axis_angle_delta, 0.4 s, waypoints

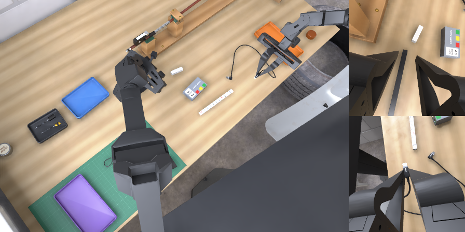R 393 -117 76, -13 55 -82, 97 23 -1, 8. L 567 175 52, 12 -56 -82, -98 -18 -2, 32. Camera 189 426 841, 26 -26 -93, -53 -84 9

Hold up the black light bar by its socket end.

right position: 0.0 0.0 0.0; gripper: 0.0
left position: 0.4 0.0 -0.4; rotation: -0.92 -0.13 0.37 0.3
